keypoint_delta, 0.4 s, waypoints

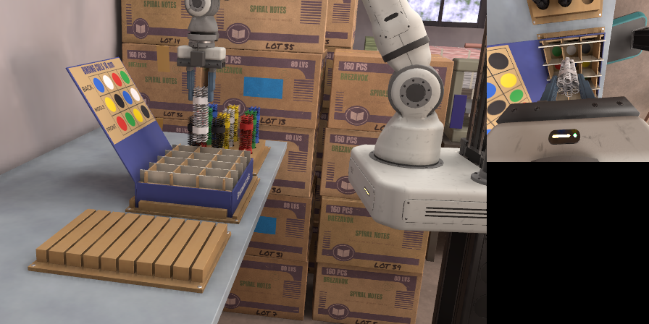R -96 218 1318, 0 100 1, 98 0 -18, 38. Base. Camera 447, 1 28 96, 100 -4 0

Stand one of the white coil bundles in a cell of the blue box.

R442501413502499497493500499 B500500500
